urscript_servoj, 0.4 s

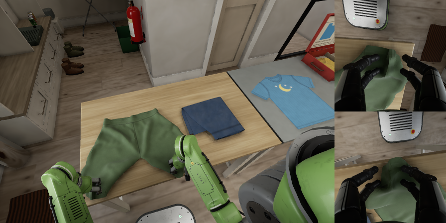R joints -12 -41 43 95 139 121 66, 316 -145 856, 0 0 -100, 9 100 0, 50, tips 18 -34 146, 18 32 147, -18 32 146, -18 -32 146. L joints 20 -39 44 93 138 121 33, 317 286 856, 0 0 -100, -9 100 0, 49, tips 19 34 147, 18 -32 146, -18 -32 146, -18 32 146. Torso joints 809. Base. Camera 102 -18 1647, 57 -15 -81, -25 -97 0
servoj([-0.2167, -0.7117, 0.7566, 1.6614, 2.4232, 2.1061, 1.1551]) # right
rq_move(155) # right
set_thumb([0.018, -0.034, 0.146]) # right
set_index([0.018, 0.032, 0.147]) # right
set_middle([-0.018, 0.032, 0.146]) # right
set_ring([-0.018, -0.032, 0.146]) # right
servoj([0.3565, -0.6809, 0.7689, 1.6249, 2.4150, 2.1150, 0.5737]) # left
rq_move(155) # left
set_thumb([0.019, 0.034, 0.147]) # left
set_index([0.018, -0.032, 0.146]) # left
set_middle([-0.018, -0.032, 0.146]) # left
set_ring([-0.018, 0.032, 0.146]) # left
set_torso([0.809])
set_base([0.000, 0.000, 0.0000])

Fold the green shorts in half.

servoj([-0.2168, -0.7157, 0.7658, 1.6648, 2.4157, 2.1191, 1.1477]) # right
rq_move(150) # right
set_thumb([0.018, -0.035, 0.146]) # right
set_index([0.018, 0.034, 0.147]) # right
set_middle([-0.018, 0.035, 0.147]) # right
set_ring([-0.018, -0.034, 0.146]) # right
servoj([0.3570, -0.6850, 0.7792, 1.6271, 2.4072, 2.1285, 0.5610]) # left
rq_move(150) # left
set_thumb([0.019, 0.034, 0.146]) # left
set_index([0.018, -0.034, 0.146]) # left
set_middle([-0.018, -0.034, 0.146]) # left
set_ring([-0.018, 0.035, 0.147]) # left
